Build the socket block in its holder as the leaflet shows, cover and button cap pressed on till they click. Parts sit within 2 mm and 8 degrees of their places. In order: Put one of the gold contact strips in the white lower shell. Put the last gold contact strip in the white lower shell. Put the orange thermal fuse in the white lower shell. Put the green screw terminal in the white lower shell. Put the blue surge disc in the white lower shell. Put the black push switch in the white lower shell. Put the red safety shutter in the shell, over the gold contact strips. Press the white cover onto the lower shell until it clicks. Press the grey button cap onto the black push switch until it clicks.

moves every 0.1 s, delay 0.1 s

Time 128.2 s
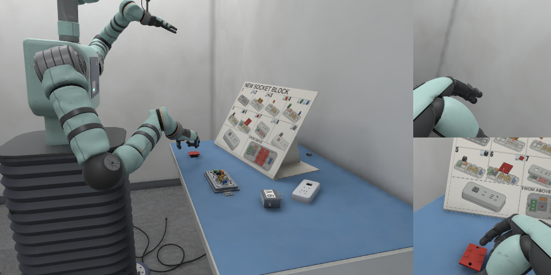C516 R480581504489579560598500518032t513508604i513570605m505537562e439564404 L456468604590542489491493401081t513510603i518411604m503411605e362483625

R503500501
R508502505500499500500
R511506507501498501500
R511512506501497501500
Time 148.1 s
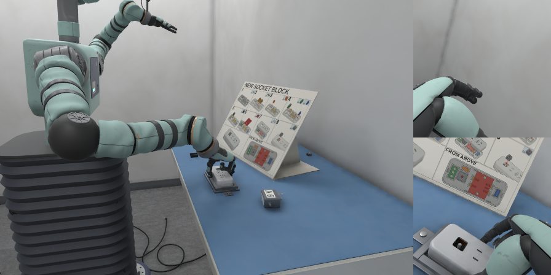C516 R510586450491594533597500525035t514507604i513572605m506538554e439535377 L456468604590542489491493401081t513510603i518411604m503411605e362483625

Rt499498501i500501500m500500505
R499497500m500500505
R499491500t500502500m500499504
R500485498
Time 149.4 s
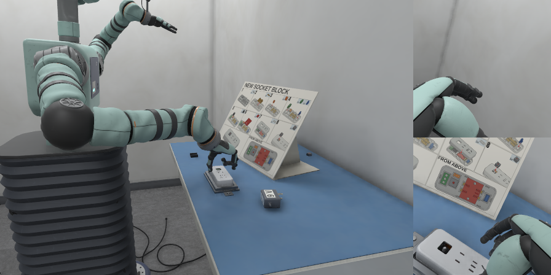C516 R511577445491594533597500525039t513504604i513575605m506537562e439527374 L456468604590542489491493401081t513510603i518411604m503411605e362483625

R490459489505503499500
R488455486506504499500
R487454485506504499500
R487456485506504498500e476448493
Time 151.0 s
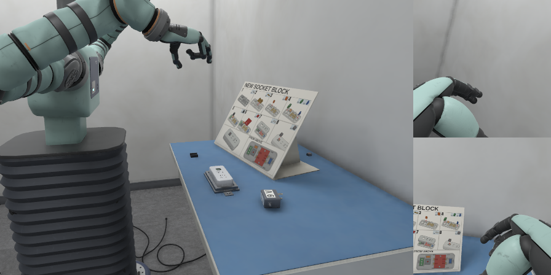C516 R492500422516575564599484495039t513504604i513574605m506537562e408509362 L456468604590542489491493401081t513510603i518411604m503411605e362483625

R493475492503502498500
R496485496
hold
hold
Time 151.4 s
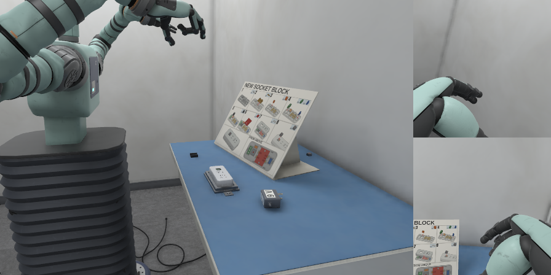C516 R490489418520572567598481491039t513504604i513574605m506537562e407508362 L456468604590542489491493401081t513510603i518411604m503411605e362483625

hold
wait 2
Li499500500m500511500
Li497500500m500533492
Li496500500m501548473
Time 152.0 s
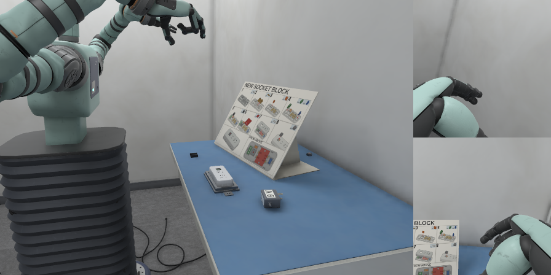C516 R490489418520572567598481491039t513504604i513574605m506537562e407508362 L456468604590542489491493401081t513510603i517411604m503416605e362483625

Li496500500m502540461
Lm502521466
Lm501506481
hold
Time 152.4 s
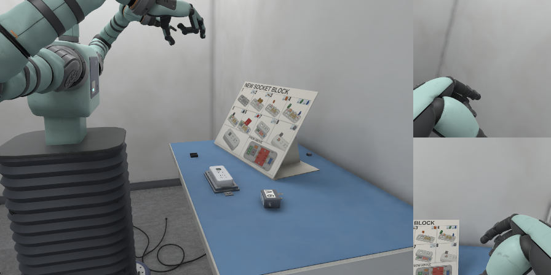C516 R490489418520572567598481491039t513504604i513574605m506537562e407508362 L456468604590542489491493401060t513510603i513412604m505463567e362483625

hold
L499499500m500500499
L500501499499501500500
L501505497497503501500
L502509494494505503500
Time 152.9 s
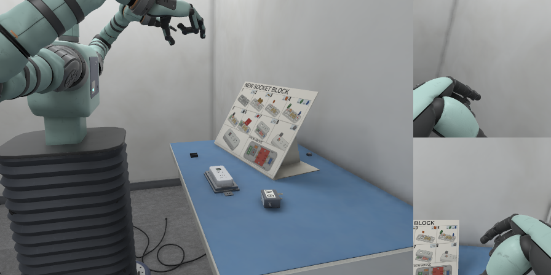C516 R490489418520572567598481491039t513504604i513574605m506537562e407508362 L456468604590542488490493401060t513511603i513412604m505463563e362483625

L503514490491507504500
L504518487487508504500
L504521483483510505500e497506501
L503522479479512505500e496508501
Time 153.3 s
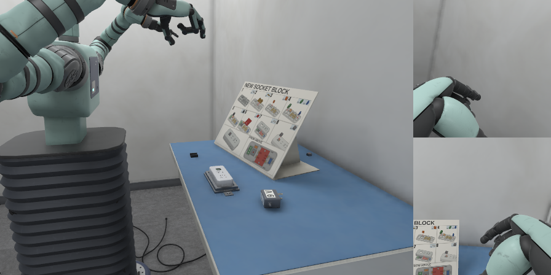C516 R490489418520572567598481491039t513504604i513574605m506537562e407508362 L458475599586544473481478404060t513511603i513412604m505463563e362486626

L501522475475512505500e497511502
L499520472471513506500e496511502
L497516469466512506500e496512502
L495510469461510505500e494515502
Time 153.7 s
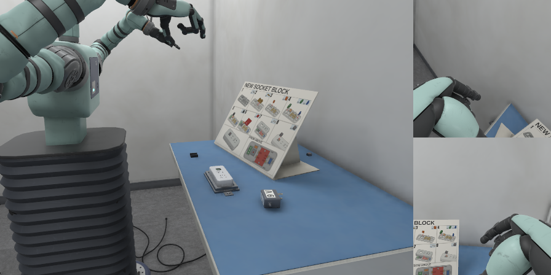C516 R490489418520572567598481491039t513504604i513574605m506537562e408508362 L459485587575533443468444424060t513511603i513412604m505463563e361490626

L494502471456509505500e492517502
L493493476451506506500e491516501
L495486485447502508500e491515500
L498481496444499509500e489517500
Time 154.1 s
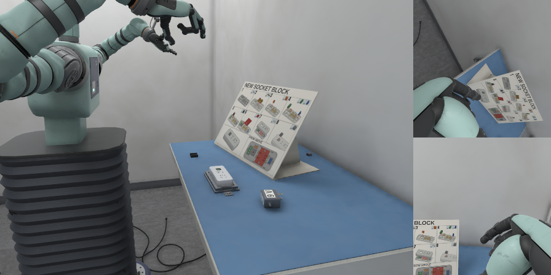C516 R490489418520572567598481491039t513504604i513574605m506537562e407508362 L457485574566492426467408480060t513511603i513412604m505463563e358496627

L501478509441495509500e487519499
R499498500 L505479524440490511500e486515497
L509485539439487514500e484515497
L510495551439484516500
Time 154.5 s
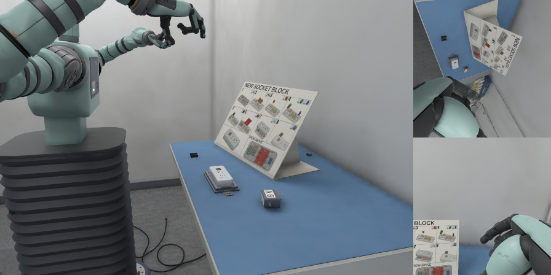C516 R490489418520572567598481491039t513504604i513574605m506537562e407508362 L458475578575447461476423558060t513511603i513412604m505463563e352503626

L510509560440482517500e484516496
L507525565440480519500
L503541565442478522500
L496553559445478523500e481507493
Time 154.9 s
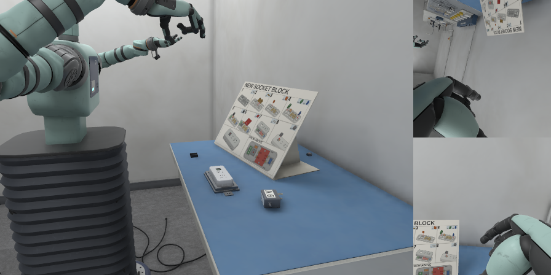C516 R490489418520572567598481491039t513504604i513574605m506537562e407508362 L462480606588464531464493593060t513511603i513412604m505463563e345509624

L489562550448478523500e483509493
L482568539451479524500e483509492
L475569528454480525500e483505492
L469567516458482524500e485502492
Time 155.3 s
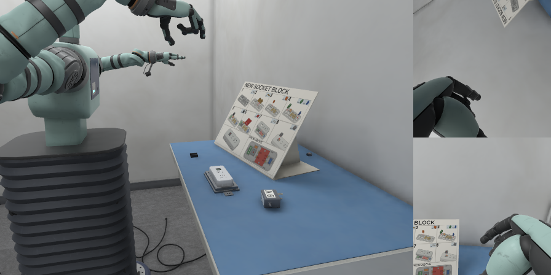C516 R490489418520572567598481491039t513504604i513574605m506537562e408508362 L457509630572534561431541559060t513511603i513412604m505463563e337513620

L465563507462483523500e486503492
L462555502465483523500e487502492
L460549499468483522500e485504491
L459542498472484520500e487503491
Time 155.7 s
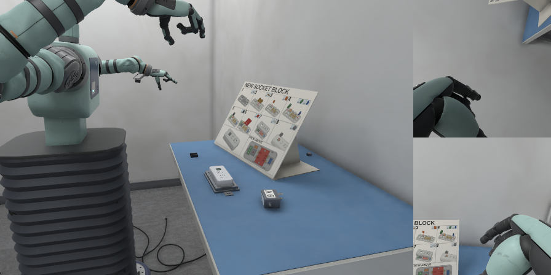C516 R490489418520572567598481491039t513504604i513574605m506537562e408508362 L441540633537585538407535512060t513511603i513412604m505463563e330515616

L461534499477485517500e487502491
L466526499483487514500e490503492
L473517499487490512500e493504494
L481511499491493509500e495502496
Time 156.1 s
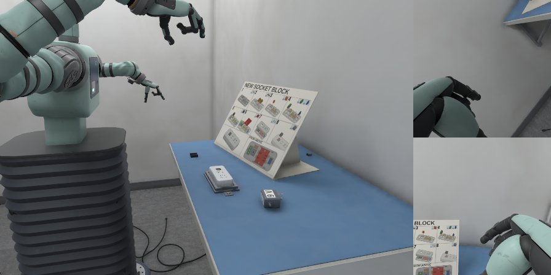C516 R489489418520572567598481491039t513504604i513574605m506537562e408508362 L423557631509599509402510481060t513511603i513412604m505463563e324517611

L489506500495496505500e497499498
hold
hold
hold
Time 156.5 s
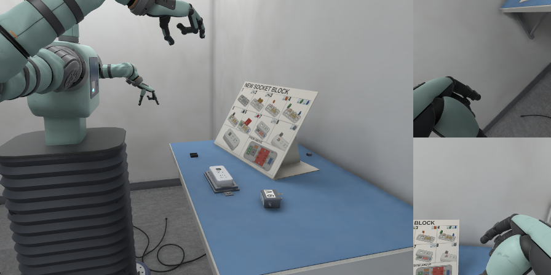C516 R489489418520572567598481491039t513504604i513574605m506537562e408508362 L417561630500600500404500473060t513511603i513412604m505463563e323518610

hold
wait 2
L500498500
L500497500
hold
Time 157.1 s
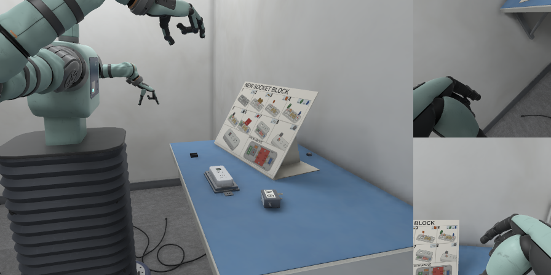C516 R489489418520572567598481491039t513504604i513574605m506537562e408508362 L417560630500600500404500473060t513511603i513412604m505463563e323518610

hold
hold
B500502497
B500505491
B499510483
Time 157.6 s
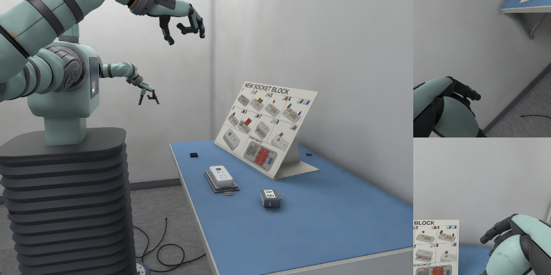C516 R489489418520572567598481491039t513504604i513574605m506537562e407508362 L417560630500600500404500474060t513511603i513412604m505463563e323517611

B499515476
R498497504500500500500 B499519469
B498523461
B498527454
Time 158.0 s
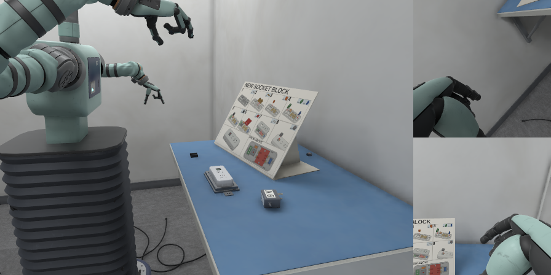C516 R482489416525572565597482484039t513504604i513574605m506537562e396508366 L425560633500600500402500481060t513511603i513412604m505463563e330517620

B499530449
B499534443
B498537438
B498539433
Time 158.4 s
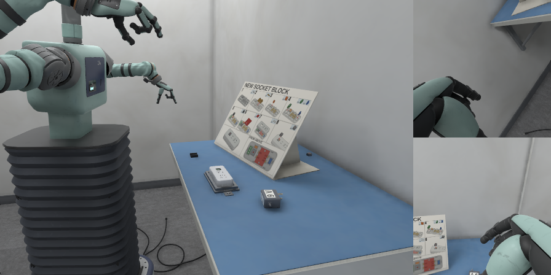C516 R464489413535571561593482468039t513504604i513574605m506537562e372508378 L443560637500600500400500496060t513511603i513412604m505463563e347517640

B499542429
B499544426
R502499501 B499546423
B499547420
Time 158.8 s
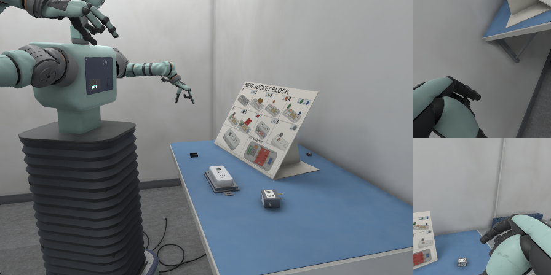C516 R440489415547571552584481449039t513504604i513574605m506537562e343508400 L468560638500600500402500518060t513511603i513412604m505463563e375517661

B499548419
B499548419
B499548419
B499548420
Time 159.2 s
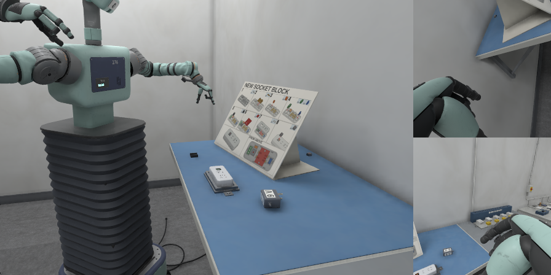C516 R415489424559572538569481430039t513504604i513574605m506537562e316508434 L497560632500600500409500542060t513511603i513412604m505463563e413517678

B499547422
B499545423
B499543426
B499542430
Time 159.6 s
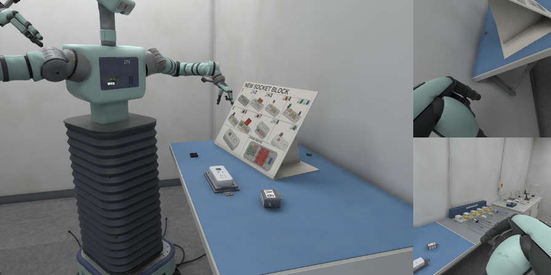C516 R392489438566572523549481415039t513504604i513574605m506537562e299508471 L523560620500600500422500563060t513511603i513412604m505463563e452517685

B499539435
B499536439
B499533444
B498530450
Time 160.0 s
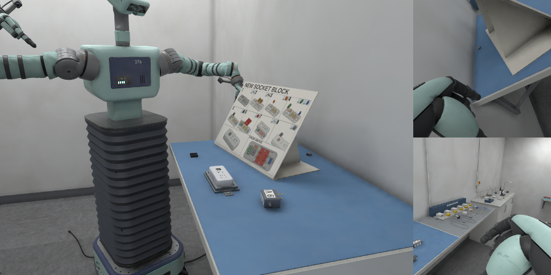C516 R377489453569572509531481407039t513504604i513574605m506537562e292508505 L542560605500600500437500578060t513511603i513412604m505463563e486517683

B498526457
B499521464
B499517470
B499513477
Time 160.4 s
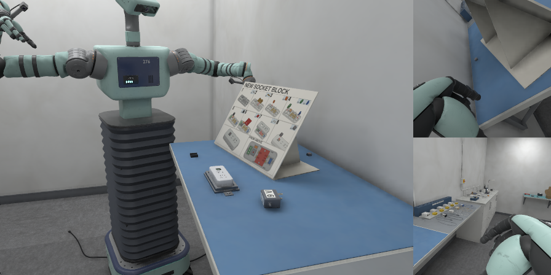C516 R368489466570572499518481403039t513504604i513574605m506537562e291508529 L553560593500600500448500586060t513511603i513412604m505463563e508517678

B499509485
B500505493
hold
hold
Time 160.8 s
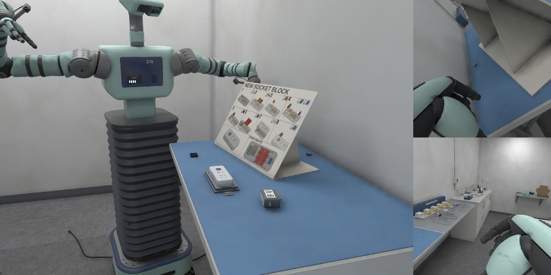C516 R365489470570572495513481403039t513504604i513574605m506537562e292508537 L556560588500600500453500588060t513511603i513412604m505463563e516517675

hold
hold
hold
L501499499i500501500
